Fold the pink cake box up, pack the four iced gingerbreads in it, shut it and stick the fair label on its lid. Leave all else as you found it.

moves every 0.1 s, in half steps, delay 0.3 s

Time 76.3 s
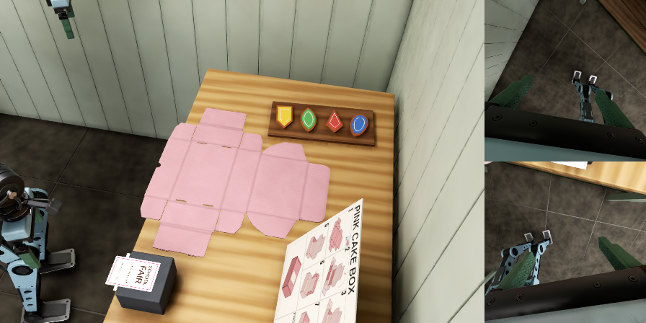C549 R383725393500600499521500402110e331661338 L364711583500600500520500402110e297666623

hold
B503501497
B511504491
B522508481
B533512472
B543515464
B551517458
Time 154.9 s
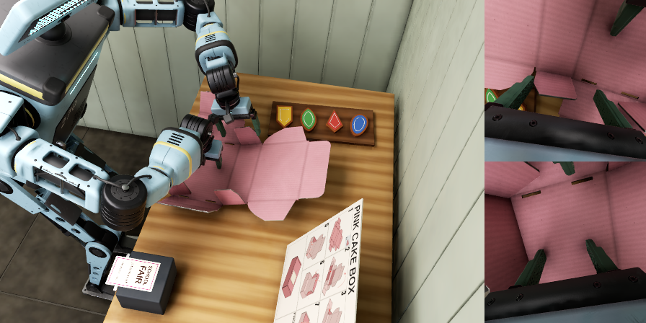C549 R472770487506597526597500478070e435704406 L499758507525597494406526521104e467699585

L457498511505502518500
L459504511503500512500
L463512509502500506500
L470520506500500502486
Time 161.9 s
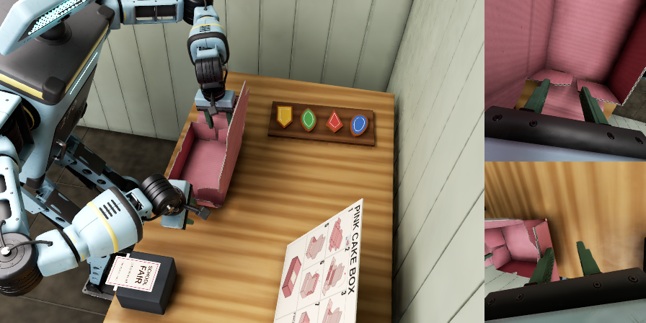C549 R466747430522590538485542410039e393692363 L484753509512599497403512522052e466696589

R515504563478502506510
R514512553476504502500
R511520543474504496516
R510518529473504492500
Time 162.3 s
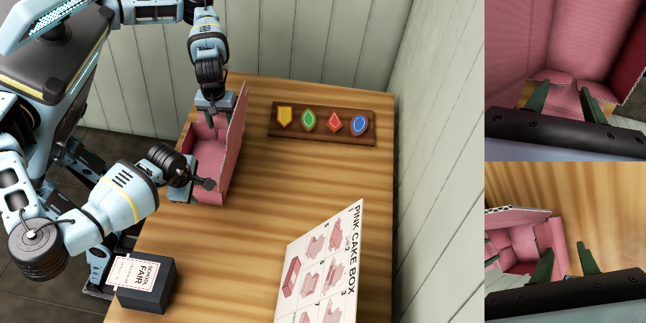C549 R469742442521594528483532407040e406688370 L484753509512599496403512522052e466697589

R506524524473504488500
R505524518473506488500
R503522516475506488500
R503528510483502485500e522502526
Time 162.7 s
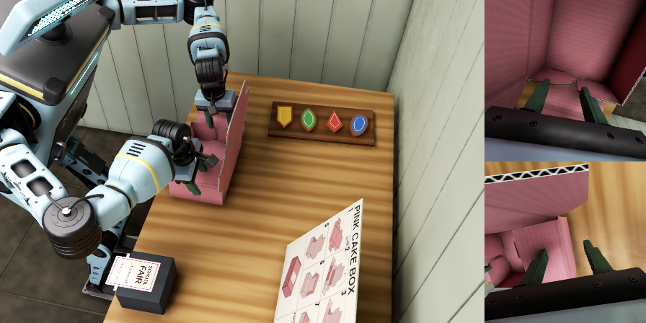C549 R471745451523597510480514403062e419686380 L484753510512599497403512522052e466697589

R503536508493500484494e509512513
R505536510497500486500
R505534514497500486487
R503532512495500488500
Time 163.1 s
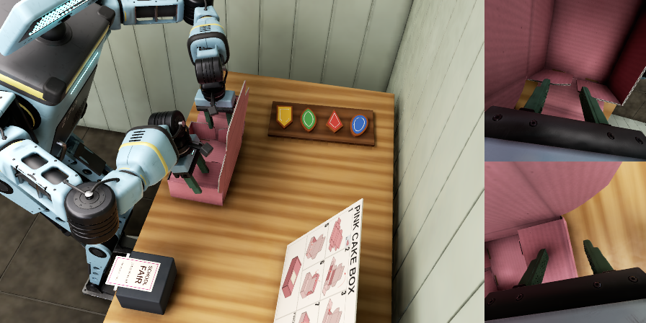C549 R472750454534594492477500403062e426686388 L484753509512599496403512522052e466697589

R503528508495500488493
R502528502497500490500
R502530496497500492495
R502532494498500494500
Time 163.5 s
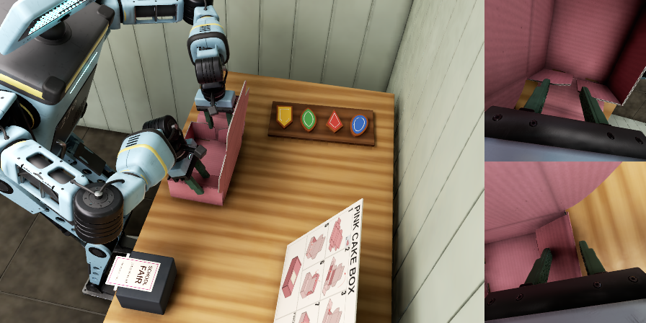C549 R472756457544589490477500403048e428690390 L484753509512599496403512522052e466696589

R500532496500498496463
R499520492
R500512494500500500500e498498496
R499510490
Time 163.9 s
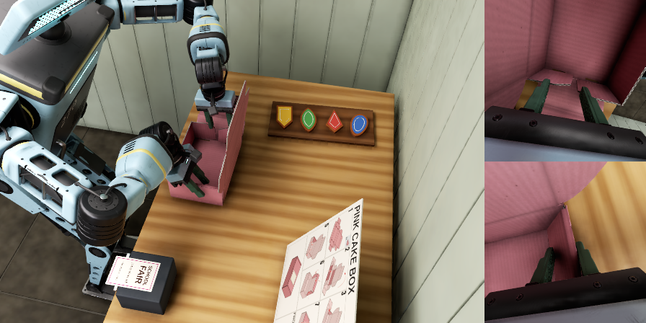C549 R472762457551585488477500403037e428695391 L484753509512599496403512522052e466696589

R497506488
R497504486
R497502486
hold
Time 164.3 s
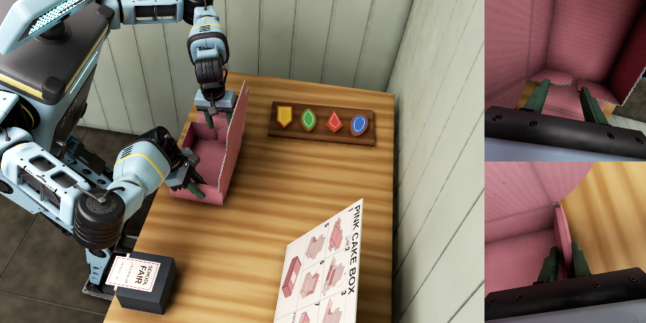C549 R472763455553584489478502403022e427695389 L484753509512599496403512522052e466696589

hold
hold
hold
hold
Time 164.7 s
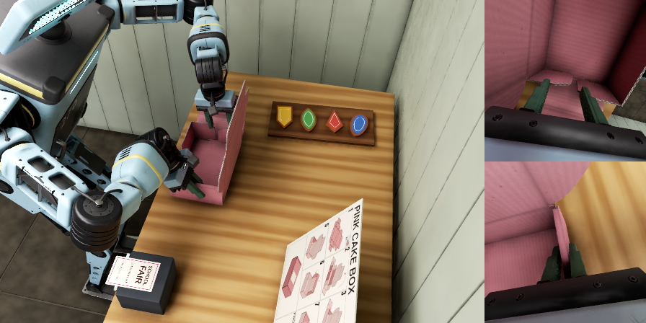C549 R472762454553584490478503403015e426694388 L484753509512599496403512522052e466696589

R502518496496502504497
R500530496494502504500
R500540494494504504500
R500546494492506505505
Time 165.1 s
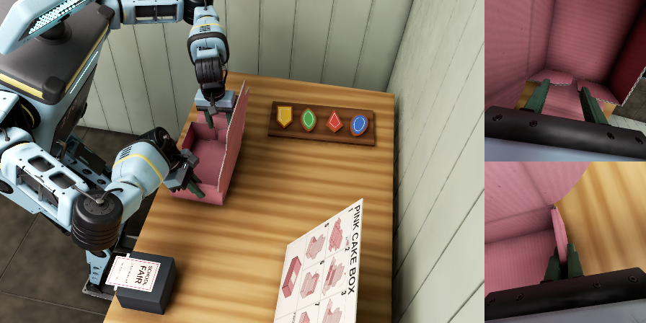C549 R471762454552584488477501403009e426694388 L484753509512599496403512522052e466696589

R500544494
R502534494492506505500
R502530494490508505500
R502532494488508503500
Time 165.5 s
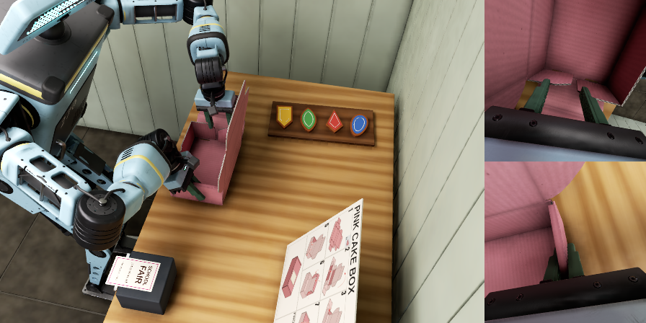C549 R471766454552584486476498403011e427696390 L484753509512599496403512522052e466696589

hold
hold
R502532494490508503510
R502534494490508503506
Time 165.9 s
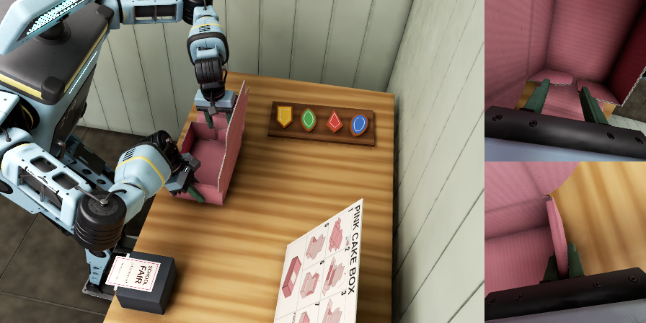C549 R471767454551585485477497403011e427697390 L484753509512599497403512522052e466696589

hold
L496528504502500506504
R506530496
R506532498492506495500 L496526504502500506503
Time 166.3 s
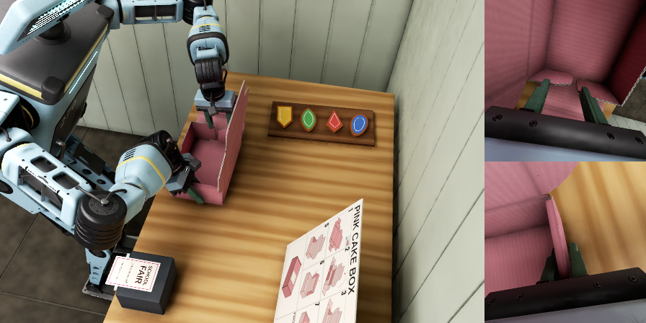C549 R471767454550585485476497403016e427697391 L484753509512599497403512522052e466696589

L494506506
L492484507502498506488
L494454502500484506500
L498432500498466506500
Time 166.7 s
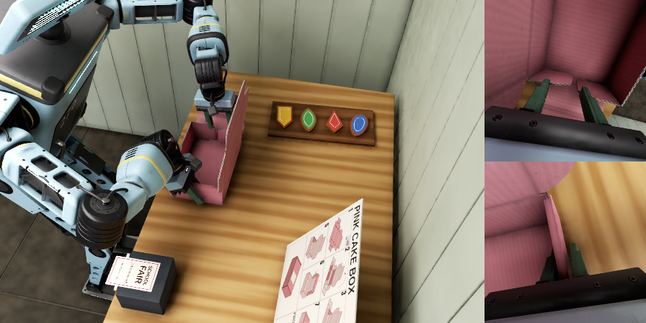C549 R471768453548586483476495403017e428697391 L484752510512599497403512522052e466696589

L498442498499446508500
L500458498499432510500
L500466498499426510500e505482490
Re511514517 L502470504499426510500e502482500
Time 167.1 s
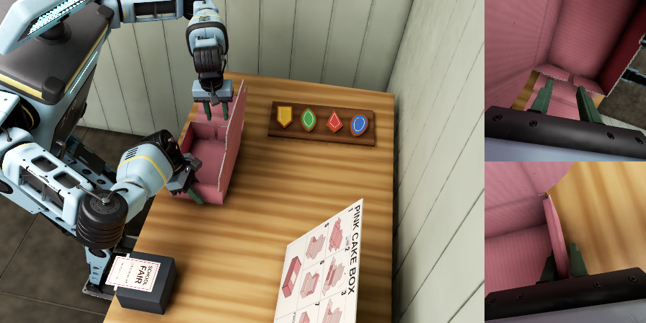C549 R471768453548586484476495403017e428697391 L481742510508600498400508504040e467693589

L512478523491426509500e490494531
L524490546484426505500e477504564
L531500564480428503500e466510583
L535500572476430504500e455512594
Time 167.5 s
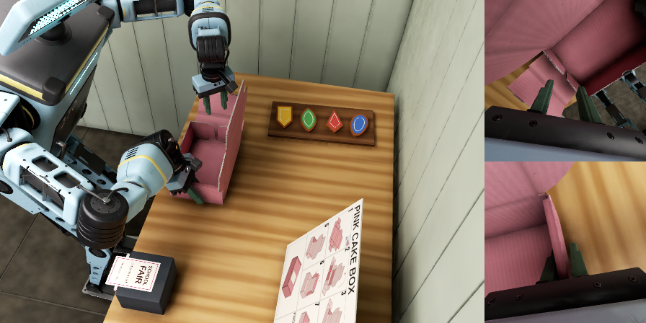C549 R471768453548586484476495403017e428697391 L481734511502600499413501451040e467689587

L538502575476432502500e449510590
L538504577476438502500
L531512572478460504500
L523516564482484503500
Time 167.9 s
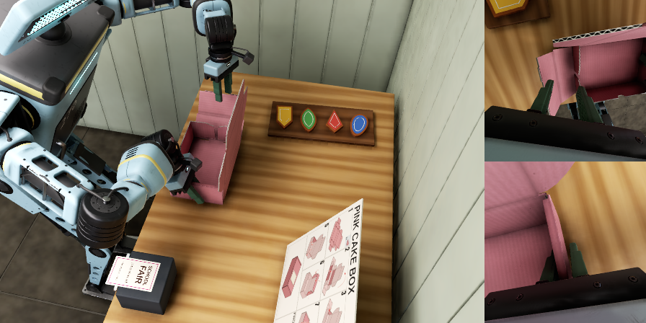C549 R471768453548586484476495403017e428697391 L487733525504599483451487414040e460691604

L518516553486496503500
L513514539490500503500
L509510519
hold
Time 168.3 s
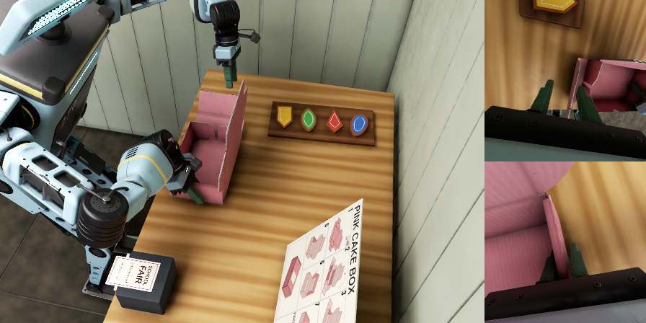C549 R471768453548586484476495403017e428696391 L493735540507595470475473407040e448693620

hold
hold
hold
hold
L506504502
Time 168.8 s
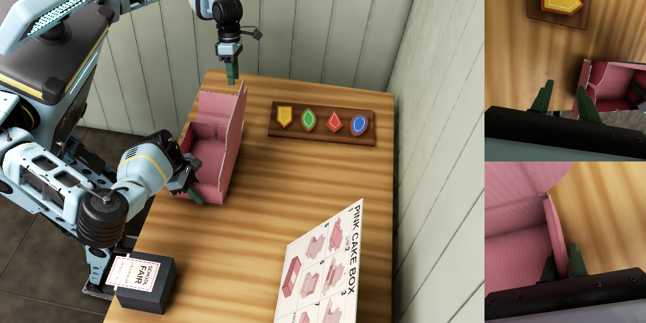C549 R471768453548586484476495403017e428696391 L494736543507594467474469408040e444693624

hold
L506504500
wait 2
R506522496 L502520502496500502500
R506514496 L502536504494500502500
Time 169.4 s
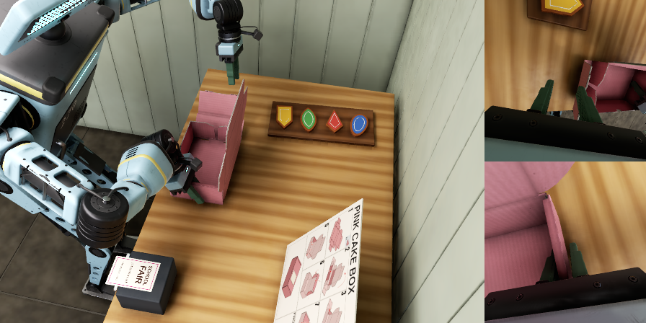C549 R471768453548586484476495403017e428697391 L494736544507594467474470408040e444694624

R506512496 L501544508494500502500
L499546508494500502500
R506514496 L499544508494500500500
L500538502494500500500
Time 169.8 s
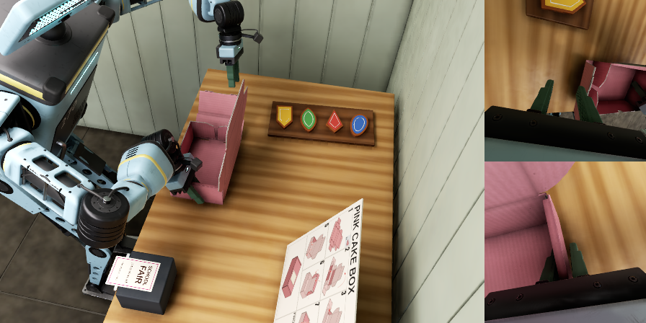C549 R471768453547586483476495403017e428696391 L494740544506593465475467409040e443695625

L499526486490500503500
L496514468488502503500e506504494
L493498458
L490484451
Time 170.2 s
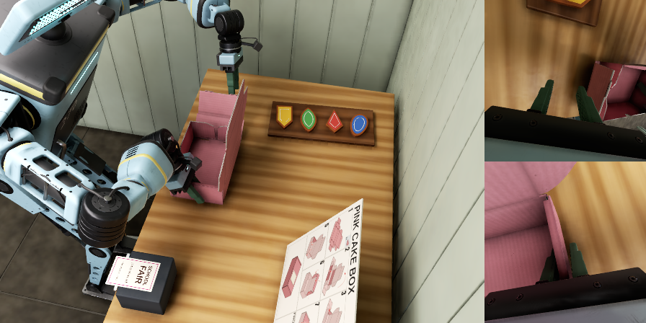C549 R471767453548586482475494403017e428697392 L494749545505592461475463411040e441698626

L490478449
L490478447504498500500
L490480445510498499500
L490482445516498497500
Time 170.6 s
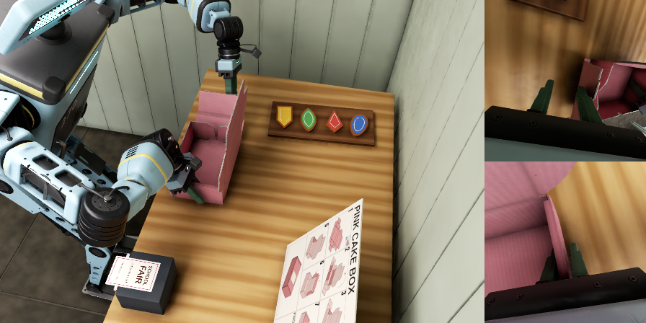C549 R471767453548586482475494403017e428696392 L492748537503590456475458413040e444699623

L490486441520498497500
L490492441522496494510e549486436
L492502450521496488500
L493510460519496485520
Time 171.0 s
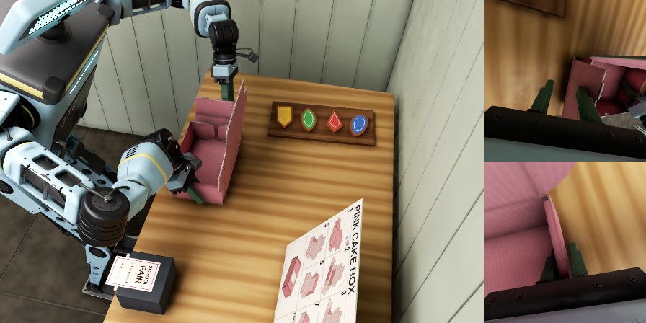C549 R471767453548586482475494403017e428696392 L489743525505592462475465410040e452698615

L496518470519496483500
L497524480518496479500
L497526486518496479500
L497524488516494479500
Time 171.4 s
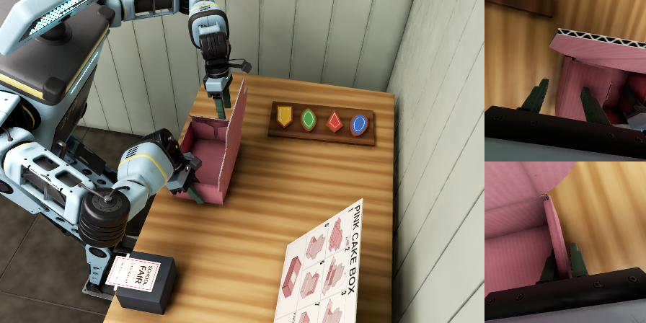C549 R471767453548586482475494403017e428697392 L487743514514596478476481405062e461696602

L499528490508496479500
L500536494501500482494
L499538492497500486500
L497534488497500488491
